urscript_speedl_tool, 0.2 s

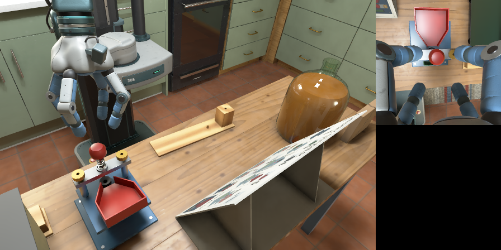R -172 343 394, 6 94 -34, -99 11 13, 70, tips 0 -44 157, 44 0 157, 0 44 157, -44 0 157. Base. Camera 1354, 3 66 75, 100 -5 0

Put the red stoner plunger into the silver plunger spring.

speedl(in_tool([-0.019, 0.003, -0.063, 0.16, 0.69, -0.03]), a=5)
rq_move(144)
set_thumb([0.000, 0.000, 0.000])
set_index([0.000, 0.000, 0.000])
set_middle([0.000, 0.000, 0.000])
set_ring([0.000, 0.000, 0.000])
set_base([0.000, 0.000, 0.00])
